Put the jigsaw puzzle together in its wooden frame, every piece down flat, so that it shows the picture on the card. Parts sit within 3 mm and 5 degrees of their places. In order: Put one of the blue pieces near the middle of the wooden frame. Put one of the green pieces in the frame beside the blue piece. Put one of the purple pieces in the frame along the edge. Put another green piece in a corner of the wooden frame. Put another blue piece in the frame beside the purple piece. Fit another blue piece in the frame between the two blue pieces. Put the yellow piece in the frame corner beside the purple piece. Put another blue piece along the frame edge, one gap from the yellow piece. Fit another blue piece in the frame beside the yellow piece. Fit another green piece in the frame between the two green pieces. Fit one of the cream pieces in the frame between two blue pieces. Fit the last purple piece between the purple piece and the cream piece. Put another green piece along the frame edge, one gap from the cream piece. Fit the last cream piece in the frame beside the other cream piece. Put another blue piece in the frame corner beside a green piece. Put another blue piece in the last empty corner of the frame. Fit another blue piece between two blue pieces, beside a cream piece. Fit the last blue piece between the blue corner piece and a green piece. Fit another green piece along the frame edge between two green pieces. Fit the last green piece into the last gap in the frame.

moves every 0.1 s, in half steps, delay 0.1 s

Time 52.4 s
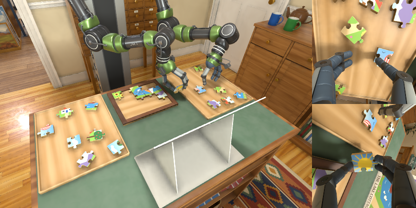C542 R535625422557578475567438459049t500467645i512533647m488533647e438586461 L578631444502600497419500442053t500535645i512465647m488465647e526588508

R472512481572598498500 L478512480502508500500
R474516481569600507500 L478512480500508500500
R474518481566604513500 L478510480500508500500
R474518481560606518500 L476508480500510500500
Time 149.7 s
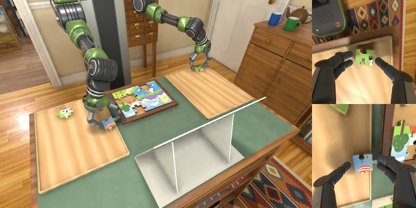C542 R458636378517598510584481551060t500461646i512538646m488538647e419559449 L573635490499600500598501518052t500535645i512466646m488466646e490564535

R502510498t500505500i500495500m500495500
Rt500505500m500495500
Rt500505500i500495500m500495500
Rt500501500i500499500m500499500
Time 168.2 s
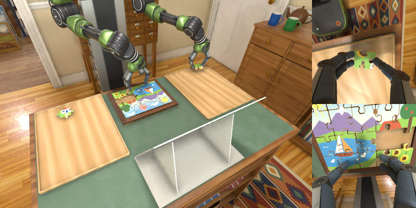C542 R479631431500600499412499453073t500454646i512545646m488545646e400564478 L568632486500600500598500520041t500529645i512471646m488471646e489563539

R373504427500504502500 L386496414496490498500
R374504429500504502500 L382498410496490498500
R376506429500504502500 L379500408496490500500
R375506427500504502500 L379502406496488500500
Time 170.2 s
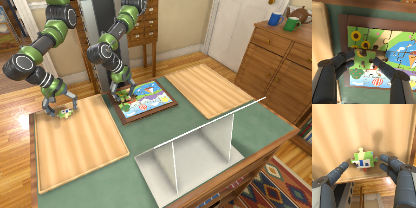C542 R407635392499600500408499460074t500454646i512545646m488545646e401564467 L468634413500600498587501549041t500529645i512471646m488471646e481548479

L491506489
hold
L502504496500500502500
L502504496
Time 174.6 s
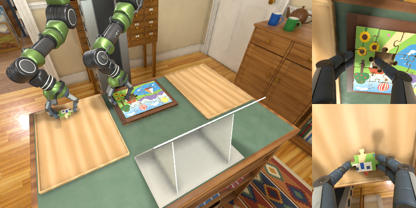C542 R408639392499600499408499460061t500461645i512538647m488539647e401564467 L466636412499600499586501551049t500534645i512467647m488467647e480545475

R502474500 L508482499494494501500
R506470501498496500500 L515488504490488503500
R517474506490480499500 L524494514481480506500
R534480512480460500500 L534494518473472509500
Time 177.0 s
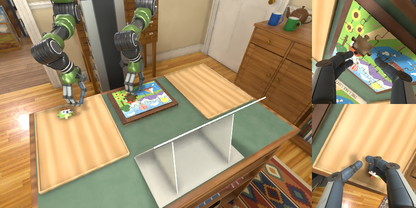C542 R423629398508595469457476413008t500489646i512511647m488516647e402564482 L484630420495594466547532582049t500534645i512467647m488467647e495562507

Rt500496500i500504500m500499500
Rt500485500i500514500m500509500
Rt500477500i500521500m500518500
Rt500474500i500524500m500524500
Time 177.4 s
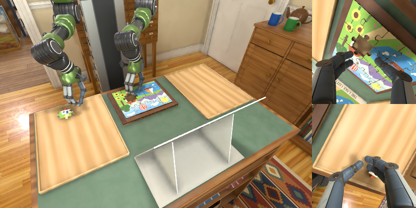C542 R423629397508595469457476413016t500483646i512516647m488517647e402564482 L483630420495594466547532582049t500534645i512467647m488467647e495562507

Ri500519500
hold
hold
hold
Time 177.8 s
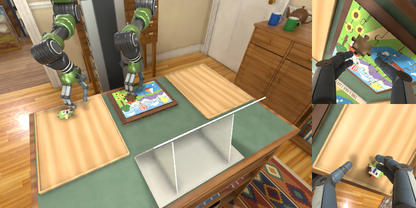C542 R423629397508595469457476413057t500462646i512536647m488537647e402564482 L484630420495594466547532582049t500534645i512467647m488467647e495562507

hold
hold
R491504493506516495500t500493500i500507500m500507500 L523498510497482508500
R476506486511536493500 L549492523492460517500
R461512478523560491500t500494500 L587490543489430527500
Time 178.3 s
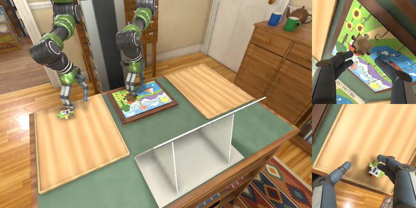C542 R422629397508595471452478415066t500458646i512541647m488541647e402564482 L485629421495593465541534584049t500534645i512467647m488467647e495562507

R451516473533576492500i500503500 L615490556488406536500
R448518469538582496500 L632492564492392539500
R451520471538576500500 L634494566498388540500
R463522478528558501500 L634496564502386538500
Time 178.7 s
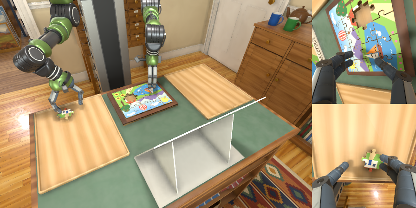C542 R412632392501600491415496447073t500454646i512545647m488545647e402564471 L509626433499590456472542587049t500534645i512467647m488467647e500564524

R474524485520540502500 L634498564506384538500
R487520491510522503500 L634500564510384533500
L633502562514384533500
L631504560521384530500
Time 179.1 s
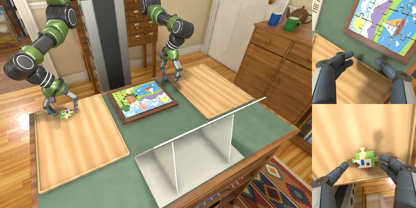C542 R409635391500600500407500463073t500454646i512545647m488545647e401564467 L530625443507592462419527552049t500534645i512467647m488467647e500564528

L627506557527388529500
L616508550533396529500
L601512543535410526500
L576512532532432521500
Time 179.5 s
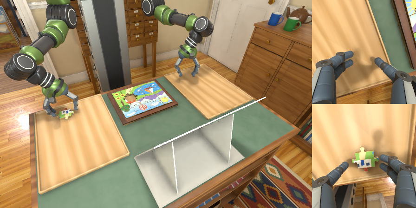C542 R409635391499600500407499464073t500454646i512545647m488545647e401564467 L552626454507598484401506491049t500534645i512467647m488467647e504564523

L551512521528454515500
L527508509517476508500
hold
L504504500
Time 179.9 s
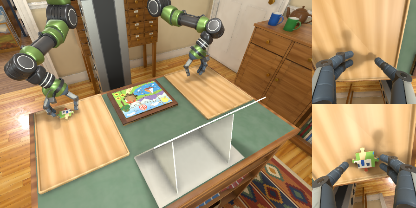C542 R409635391499600500407499464073t500454646i512545647m488545647e401564467 L560628458500600500406500465049t500534645i512467647m488467647e512563518

hold
L502504498500500500500
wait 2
R502508496
R500514496
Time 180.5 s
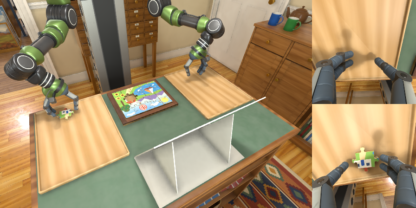C542 R409635391499600500407499464073t500454646i512545647m488545647e402564467 L560628458500600500406500465049t500534645i512467647m488467647e513563517

R500520496
R500522498t500503500i500497500m500497500
R502518498
R502514498
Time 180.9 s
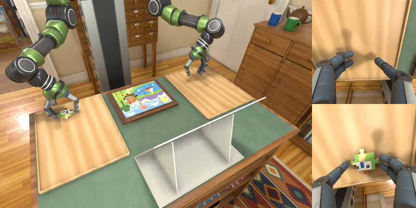C542 R409638391499600500407499464070t500456646i512543647m488543647e401564466 L560628458500600500406500465049t500534645i512467647m488467647e513563517

Rt500505500i500495500m500495500
R500506498i500495500m500495500
Rt500505500i500495500m500495500
Rt500501500i500500499m500500499
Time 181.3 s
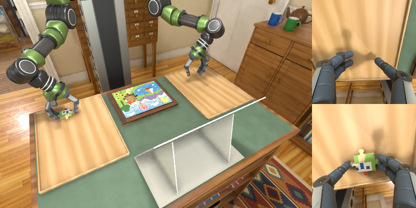C542 R409639390499600500407499464063t500459646i512539647m488539647e401564466 L560628458500600500406500465049t500534645i512467647m488467647e513563517

Rt500504499i500498499m500498499
Rt500506499i500496500m500496500
R502504498
Ri500495500m500494500
Rt500505500
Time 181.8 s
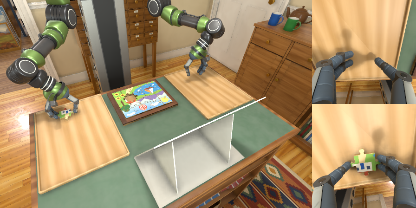C542 R409639390499600500407499464061t500461645i512538647m488539647e401564466 L560628458500600500406500465049t500534645i512467647m488467647e513563517

hold
hold
R500494498
R500486498
R502476498
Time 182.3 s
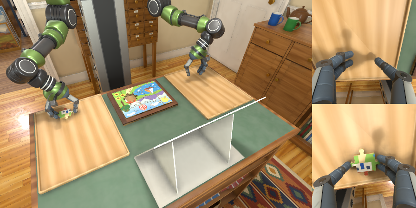C542 R409637390499600500407499464061t500461646i512538647m488539647e401564466 L560628458500600500406500465049t500534645i512467647m488467647e513563517

R504470500498498500500
R515474504492482499500
R529482511484462500500
R548488519474436501500
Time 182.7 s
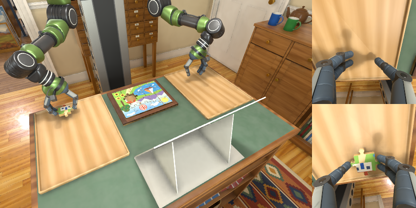C542 R410633391500600496409498458061t500461646i512538647m488539647e402564468 L560628458500600500406500465049t500534645i512467647m488467647e513563517

R563488527464416502500
R572488532460402504500
R576488534459398508500
R578490532465396512500
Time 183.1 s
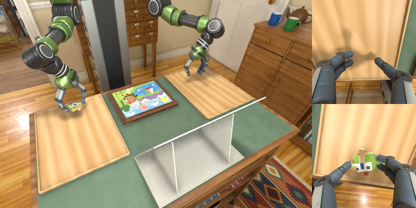C542 R421630396505597475442483420061t500461646i512538647m488539647e402564477 L560628458500600500406500465049t500534645i512467647m488467647e513563517

R580494532469394515500
R580498530474394521500
R582500529478394522500
R582502529480394524500
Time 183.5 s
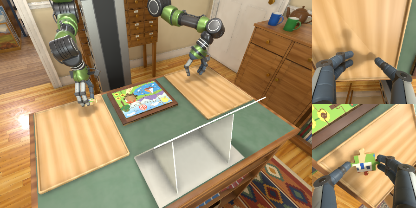C542 R435628401515592463504462407061t500461646i512538647m488539647e400564484 L560628458500600500406500465049t500534645i512467647m488467647e513563517

R582502529483394526500
R582504531485394528500
R582504531485394530500
R582506529489394531500
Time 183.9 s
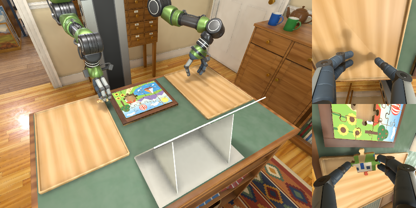C542 R452628408524591468572461442061t500461646i512538647m488539647e399564480 L560628458500600500406500465049t500534645i512467647m488467647e513563517

R581510527494396533500
R581514525502396536500
R581518525508398539500
R575520522514406541500
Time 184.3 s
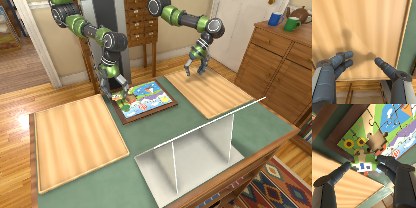C542 R467630413520596482598480500061t500461646i512538647m488539647e406564473 L560628458500600500406500465049t500534645i512467647m488467647e513563517

R564522519520418538500
R548520513520440532500
R531516509517458522500
R517512504509478513500
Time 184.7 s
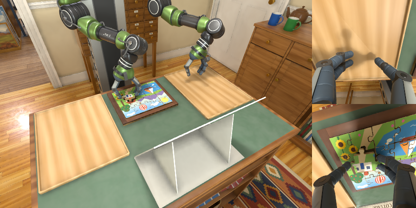C542 R475633416505600497593497537061t500461646i512538647m488539647e416563467 L560628458500600500406500465049t500534645i512467647m488467647e512563517

hold
hold
hold
hold
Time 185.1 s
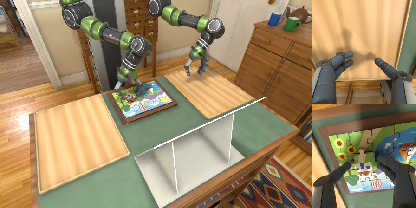C542 R477633417501600500590499543061t500461646i512538647m488539647e420562465 L560628458500600500406500465049t500534645i512467647m488467647e512563517

hold
R500504496
hold
R500504496
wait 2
R500506498500498500500
R500508500498496500500
R500508500
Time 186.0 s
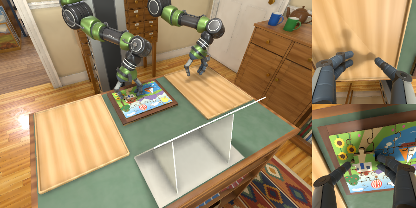C542 R476634417501600500590499544061t500461646i512538647m488539647e420562466 L560628458500600500406500465049t500534645i512467647m488467647e512563517

hold
R502506498
R502508498t500504500i500497500m500496500
Rt500501500i500499500m500499500
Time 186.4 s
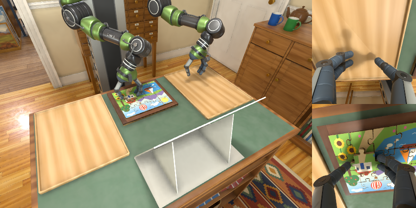C542 R476634417501600499589500545061t500461646i512538647m488539647e419562466 L560628458500600500406500465049t500534645i512467647m488467647e512563517

Rt500499500i500501500m500501500
Rt500498500i500502500m500502500
Rt500497500i500504500m500504500
Rt500497500i500504500
Rt500497500m500503500
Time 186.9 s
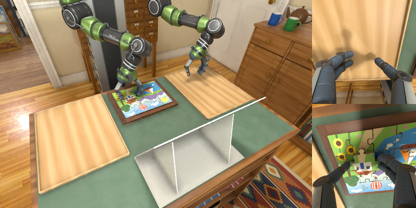C542 R477635417501600499590499545067t500458646i512541647m488542647e420562466 L560628458500600500406500465049t500534645i512467647m488467647e512563517

Rm500501500
hold
hold
R500498498
R495490494
